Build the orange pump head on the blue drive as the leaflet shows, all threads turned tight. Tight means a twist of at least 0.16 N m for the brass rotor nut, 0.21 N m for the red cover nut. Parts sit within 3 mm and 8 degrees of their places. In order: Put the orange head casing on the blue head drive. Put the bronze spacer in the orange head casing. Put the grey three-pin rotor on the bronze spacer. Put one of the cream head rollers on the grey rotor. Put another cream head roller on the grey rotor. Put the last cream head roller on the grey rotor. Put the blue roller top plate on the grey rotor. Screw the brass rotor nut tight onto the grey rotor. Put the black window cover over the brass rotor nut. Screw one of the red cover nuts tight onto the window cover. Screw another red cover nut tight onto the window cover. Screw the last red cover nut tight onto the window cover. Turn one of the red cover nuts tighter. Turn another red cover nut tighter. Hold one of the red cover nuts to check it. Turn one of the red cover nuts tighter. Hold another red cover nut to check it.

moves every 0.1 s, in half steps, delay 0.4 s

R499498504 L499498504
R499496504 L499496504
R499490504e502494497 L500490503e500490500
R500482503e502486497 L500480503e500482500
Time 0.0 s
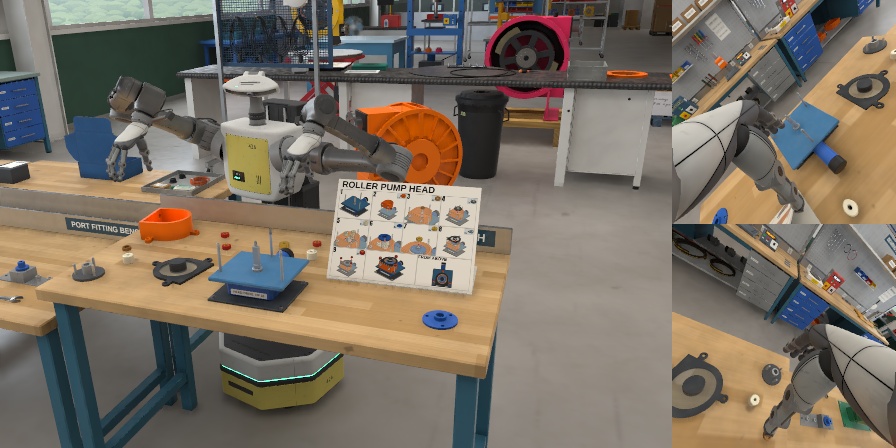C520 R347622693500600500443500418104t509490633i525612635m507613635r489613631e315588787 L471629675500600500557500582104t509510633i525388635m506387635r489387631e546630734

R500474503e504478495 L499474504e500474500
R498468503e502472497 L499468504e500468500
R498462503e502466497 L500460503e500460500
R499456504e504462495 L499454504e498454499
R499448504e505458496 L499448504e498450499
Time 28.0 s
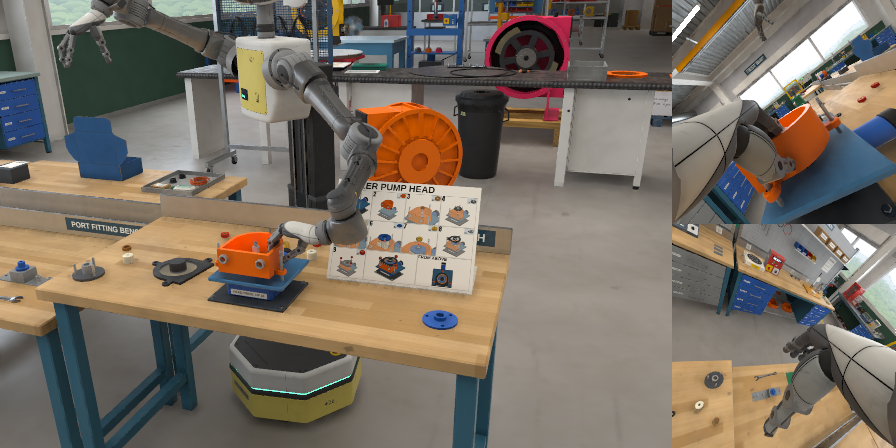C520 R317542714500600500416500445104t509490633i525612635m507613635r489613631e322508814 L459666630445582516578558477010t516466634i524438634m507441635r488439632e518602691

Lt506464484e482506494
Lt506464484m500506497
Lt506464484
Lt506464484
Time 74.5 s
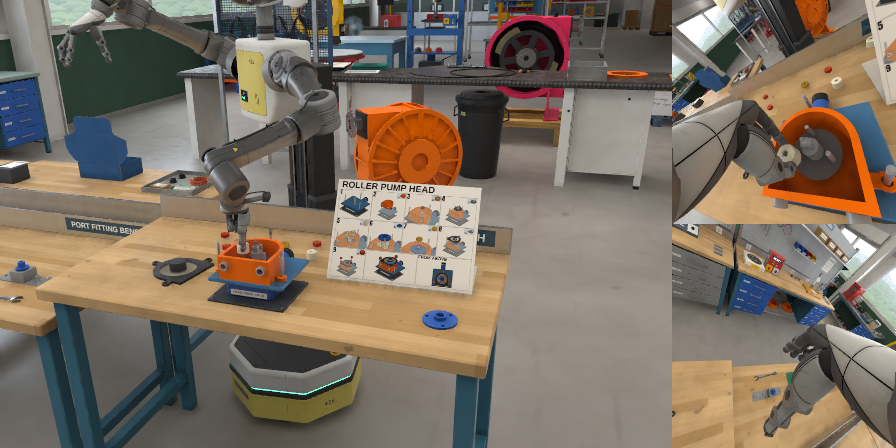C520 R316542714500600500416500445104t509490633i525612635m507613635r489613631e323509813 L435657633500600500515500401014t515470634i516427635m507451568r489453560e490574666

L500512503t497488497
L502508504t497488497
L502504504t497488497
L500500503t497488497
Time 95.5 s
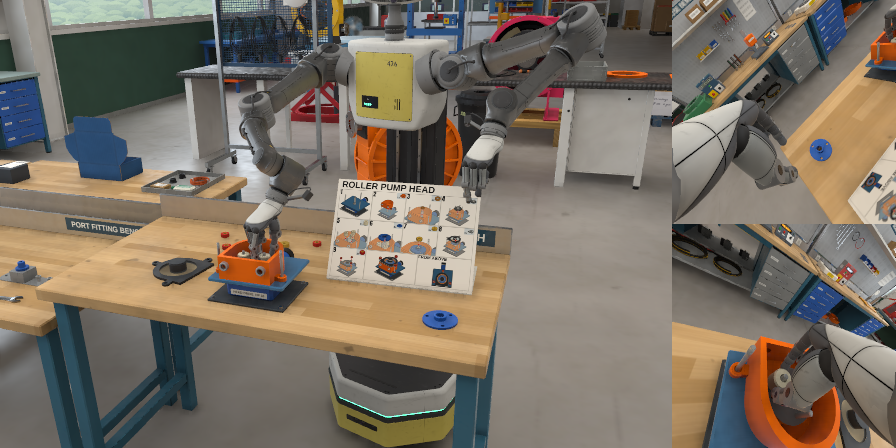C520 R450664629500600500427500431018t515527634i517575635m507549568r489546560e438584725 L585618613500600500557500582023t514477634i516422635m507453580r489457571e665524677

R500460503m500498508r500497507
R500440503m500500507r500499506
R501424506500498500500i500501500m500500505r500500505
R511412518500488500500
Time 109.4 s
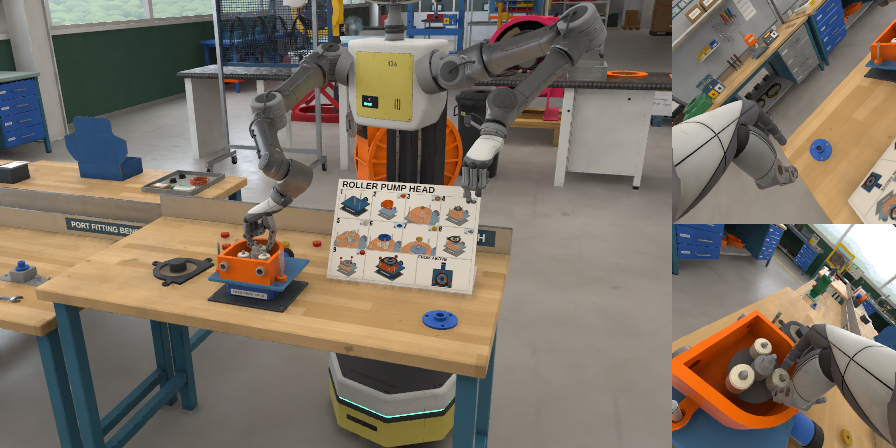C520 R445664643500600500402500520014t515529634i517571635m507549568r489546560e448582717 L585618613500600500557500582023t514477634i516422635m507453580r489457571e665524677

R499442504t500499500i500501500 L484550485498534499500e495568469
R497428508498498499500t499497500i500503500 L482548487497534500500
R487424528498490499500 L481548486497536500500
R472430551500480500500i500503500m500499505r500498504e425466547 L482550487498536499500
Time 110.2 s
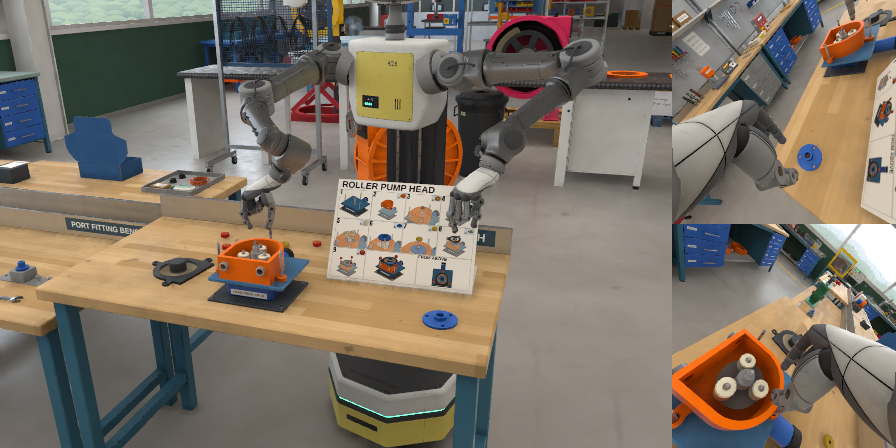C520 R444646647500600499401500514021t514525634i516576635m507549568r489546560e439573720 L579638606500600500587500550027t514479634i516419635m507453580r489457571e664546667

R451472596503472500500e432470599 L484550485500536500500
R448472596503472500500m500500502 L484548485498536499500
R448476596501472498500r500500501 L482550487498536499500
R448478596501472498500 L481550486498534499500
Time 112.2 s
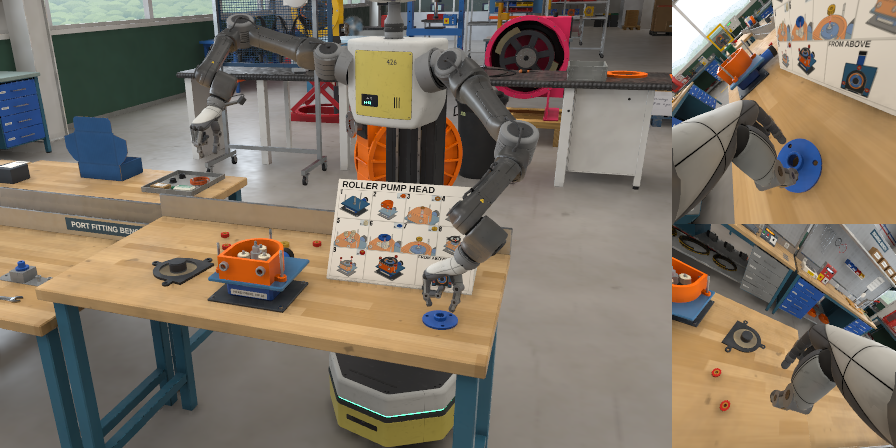C520 R392619745500600500438500421023t514523634i517579635m507546580r489544571e413530841 L564684592500600500588500453027t514479634i516419635m507453580r489457571e620595647

hold
hold
hold
hold
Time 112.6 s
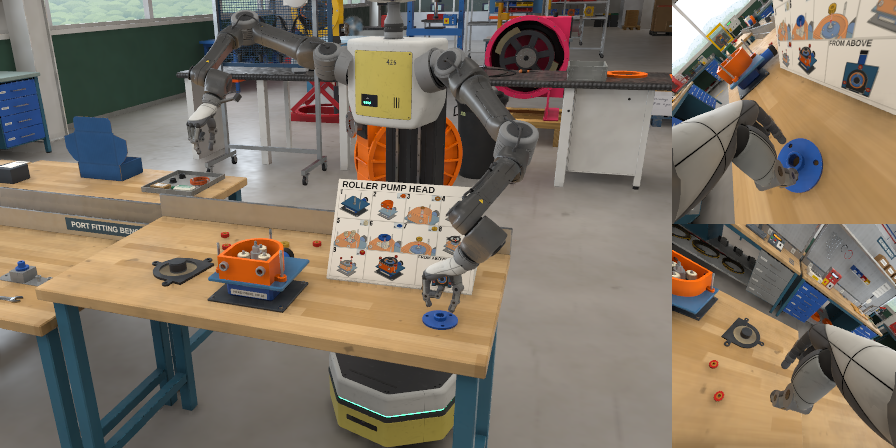C520 R388618750500600500443500418023t514523634i517579635m507546580r489544571e417527846 L564684592500600500588500453027t514479634i516419635m507453580r489457571e619595647

R504500501
R506500502 L502498501
hold
L502498501
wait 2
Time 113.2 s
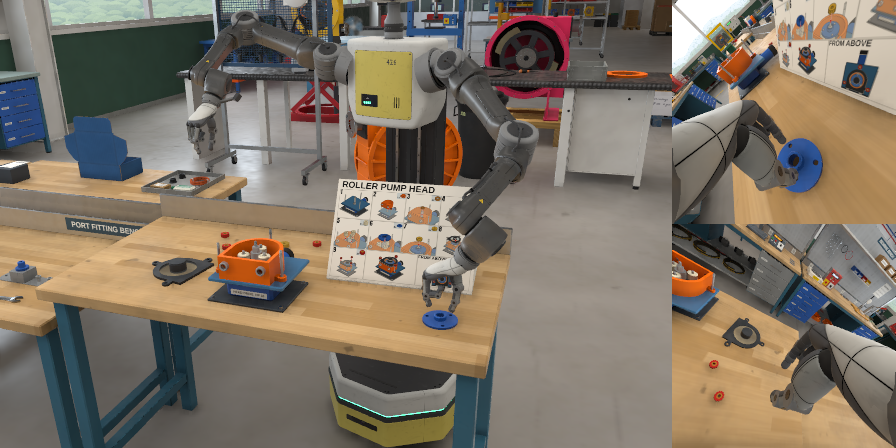C520 R388618750500600500443500418023t514523634i517579635m507546580r489544571e417527846 L564684592500600500588500453027t514479634i516419635m507453580r489457571e619595647

L502512501
L504526501503500500500
L504528501
L502522501
L502512501
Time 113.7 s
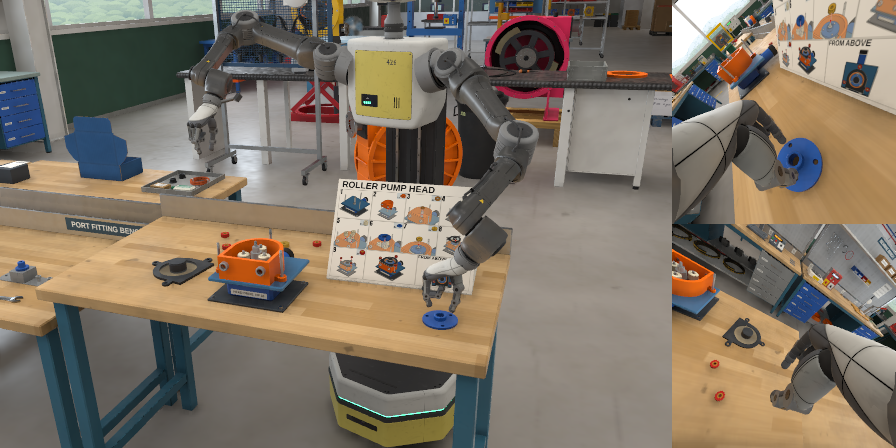C520 R389618750500600500443500418023t514523634i517579635m507546580r489544571e417527846 L564684592500600500588500453027t514479634i516419635m507453580r489457571e619595647

R503498502
hold
Lt500497500i500501500
Lt501494500i500505500
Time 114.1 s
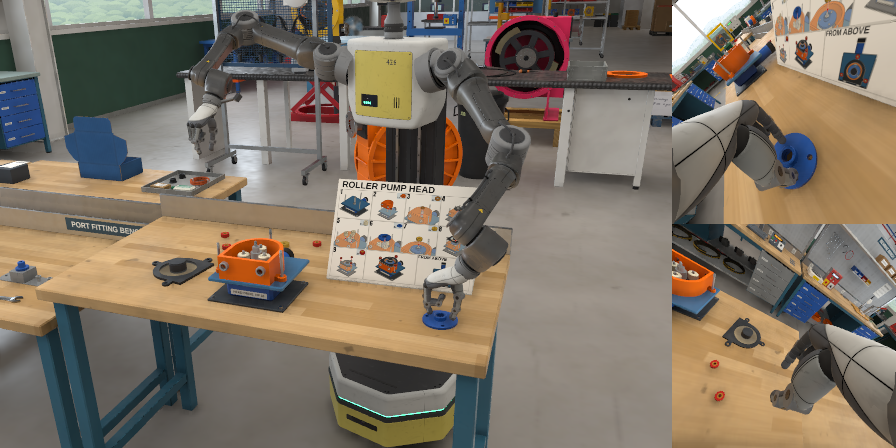C520 R389619750500600500443500418023t514523634i517579635m507546580r489544571e417527846 L564690592500600501588501453027t514479634i516419635m507453580r489457571e614599647

Lt501491500i500508500
Lt502489500i500510500
Lt500497500i500503500
Lt500492498i501509498m500500498r500500498
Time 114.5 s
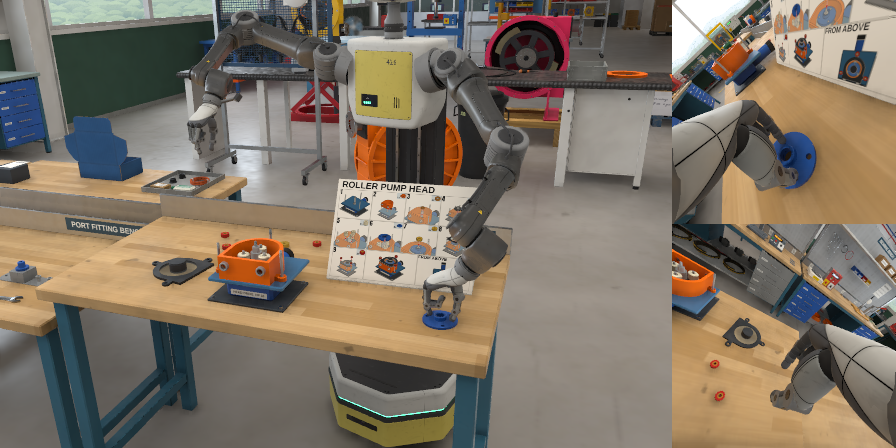C520 R389618750500600500443500418023t514523634i517579635m507546580r489544571e417527846 L564690592500600501588500453027t514479634i516419635m507453580r489457571e613599647

Lt501485495i503516495m500500496r500500497
Lt501482494i503518494r500500497
Lt502481494i503519494m500500497r500500497
Lt501481495i502518495m500500497r500500497
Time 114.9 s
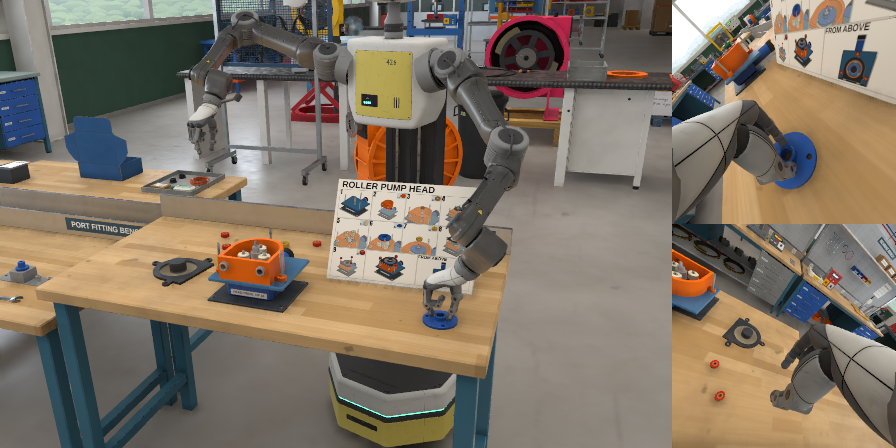C520 R389619750500600500443500418023t514523634i517579635m507546580r489544571e417527846 L564690592500600501588500453015t515470635i516426636m507453580r489457571e613599647

Lt501481495m500500497r500500497
Lt501481495m500500497r500499497
L500498503t501482494m500500497r500499497
Lt502482494m500500497r500499497
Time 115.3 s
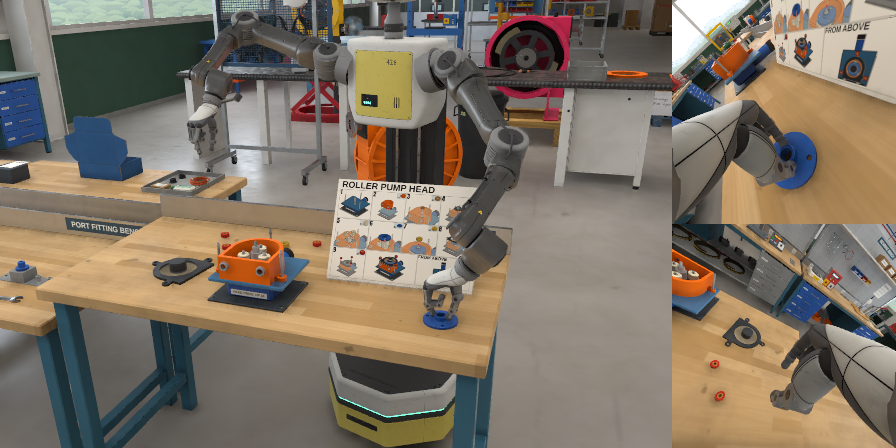C520 R389619750500600500443500418023t514523634i517579635m507546580r489544571e417527846 L564691592500600501588500453012t515469634i517429635m507453576r489456568e613599647

Lt502482494m500500497r500499497
L502496501t502482495m500499497
L502480501t502482495r500499499
L498462503t502482494r500499499
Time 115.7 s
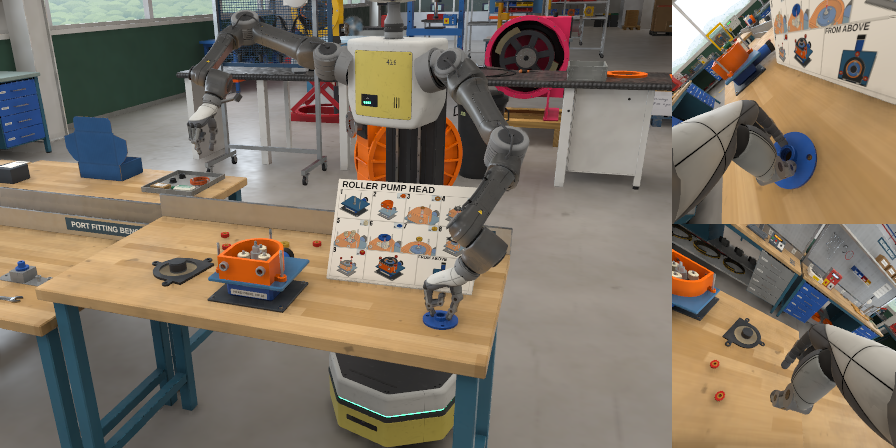C520 R389619750500600500443500418023t514523634i517579635m507546580r489544571e417527846 L564690592500600501588500453012t515469634i517428635m507452571r489456564e613599647

L486448509497496500500t502482494
L469440515500490500500t502482494
L449436522502486501500t502482495e526468495
L428438526499484502500t502482495e517466490
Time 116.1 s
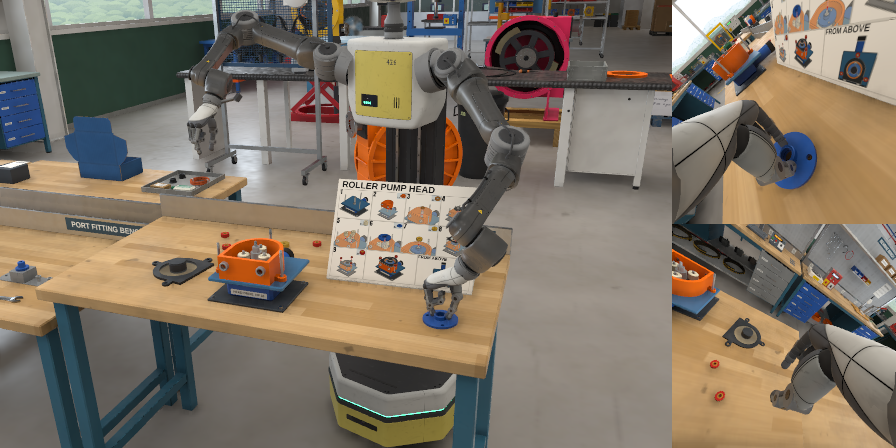C520 R389619750500600500443500418023t514523634i517579635m507546580r489544571e417527846 L564689592500600501588500453013t515469634i516428635m507452568r489454561e615598647

L419442529500484500500t502482495
L415446531502484501500t502482495
L413450533500484503500t502482494
L412452534500484503500t502482494
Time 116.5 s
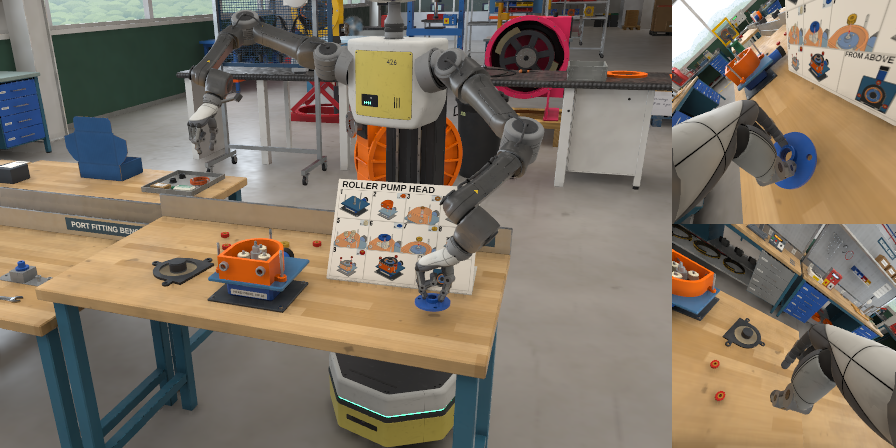C520 R389618750500600500443500418023t514523634i517579635m507546580r489544571e417527846 L557677594500600500591500459013t515469634i516428635m507451568r489454560e623592647

L412454534499484502500t502482494
L412458534500484500500t502482495
L409460535502484501500t502482495
L408460534500484503500t502482495e454496485
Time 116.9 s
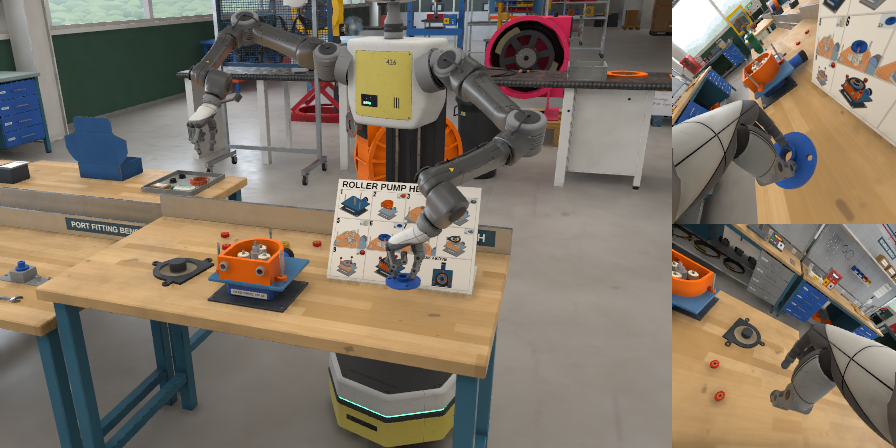C520 R389619750500600500443500418023t514523634i517579635m507546580r489544571e417527846 L539665601501600500596499471013t515469634i516428635m507451568r489454560e624586645

L409464535499484502500t502482495e448498486
L411464533499484502500t502482495e444504488
L408466536499484502500t502482494
L408468536500484500500t502482494
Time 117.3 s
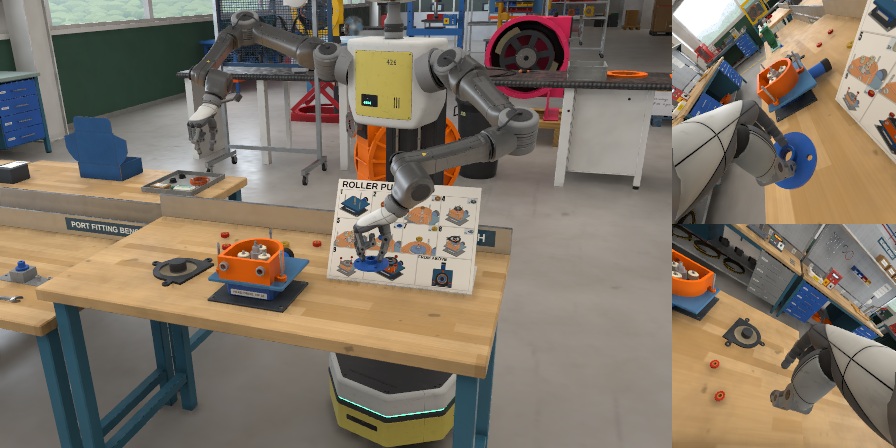C520 R389619750500600500443500418023t514523634i517579635m507546580r489544571e417527846 L518656608501600501598499483013t515469634i516428635m507451568r489454560e617585642

L408470536500484500500t502482494
L407472535500484503500t502482495
L407474535500484503500t502482495
L408478534499484502500t502482495
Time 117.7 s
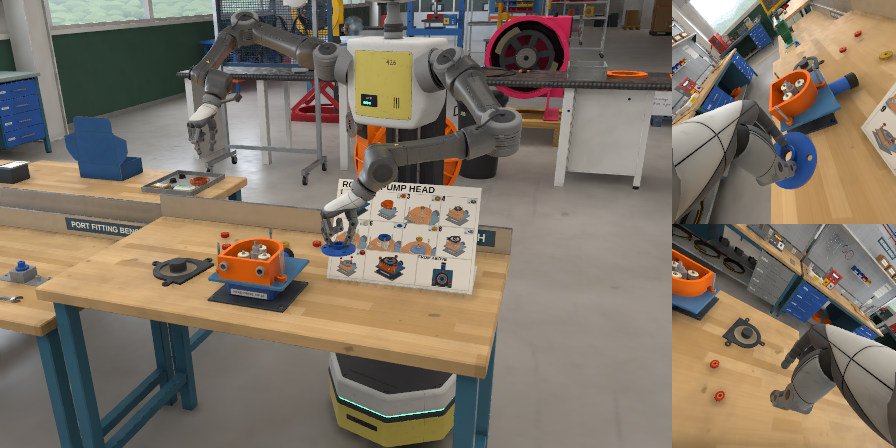C520 R389619750500600500443500418023t514523634i517579635m507546580r489544571e417527846 L498649616500600500600500495013t515469634i516428635m507451568r489454560e605585639

L407482535497484500500t502482495
L407486535499484502500t502482495
L409494535499484502500t502482494
L415504534499486502500t502482494
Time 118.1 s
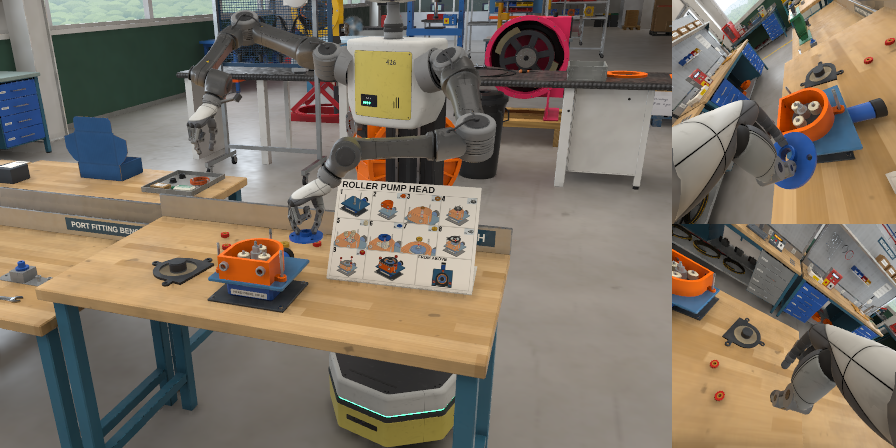C520 R388619750500600500443500418023t514523634i517579635m507546580r489544571e417527846 L476643624500600501600500507013t515469634i516428635m507451568r489454560e588588640

L433518527499488502500t502482494e424510528
L454528518499490502500t502482495
L478532509499492502500t502482495
L496530502t502482495
